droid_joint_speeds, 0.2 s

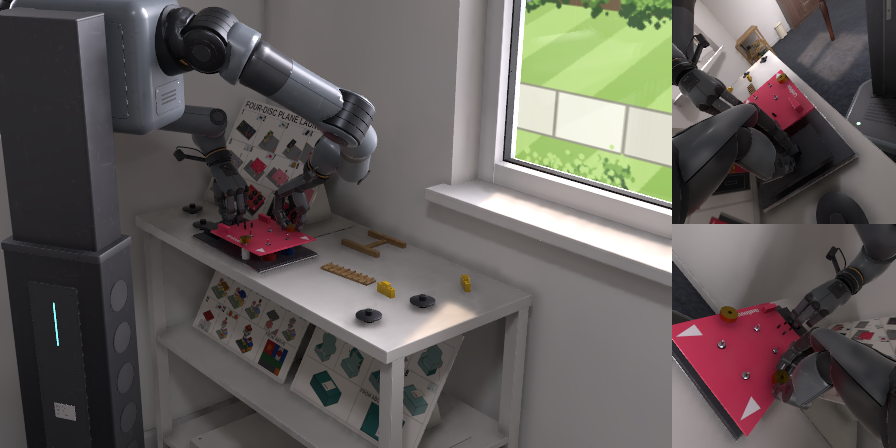R joints 18 60 -50 81 -74 46 98, 451 -225 64, -1 -1 -100, 23 97 -1, 18, tips 17 29 123, 25 64 124, 6 63 124, -14 43 57. L joints 44 16 -60 65 84 -68 -80, 481 -46 47, 0 0 -100, 52 86 0, 9, tips 16 -33 123, 24 -57 125, 6 -58 125, -14 -43 56. Torso joints 772. Base. Camera -1542 -1037 849, 89 31 -34, 33 -94 0

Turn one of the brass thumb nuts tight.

[-0.14, 0.36, -0.19, 0.55, -0.67, -1.19, 2.07, 0.96, -0.010, -0.060, 0.019, 0.005, 0.027, 0.008, 0.000, 0.028, 0.014, 0.000, 0.000, 0.000, 0.01, -0.01, 0.00, -0.03, 0.01, 0.00, -0.02, 1.00, 0.000, 0.000, 0.000, 0.000, 0.000, 0.000, 0.000, 0.000, 0.000, 0.000, 0.000, 0.000, 0.000, 0.000, 0.000, 0.00]
